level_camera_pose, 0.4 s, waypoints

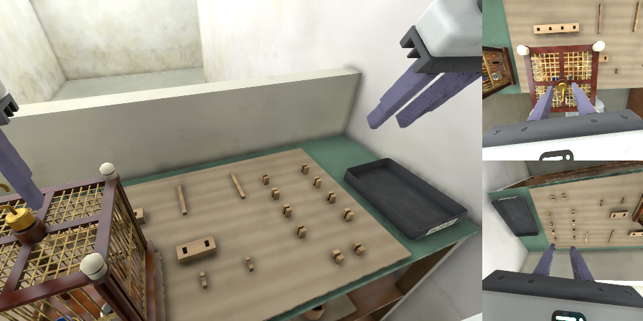R 235 160 323, -5 87 49, -100 0 -9, 39. L -315 232 207, 0 100 0, 90 0 44, 48. Base. Head -25 37. Camera 588, 0 60 80, 100 0 0
R559540331495587549400500491039 L421558302500600500590500544048 B500500500 E500500

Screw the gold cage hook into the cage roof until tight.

L421558302500600500528500596048
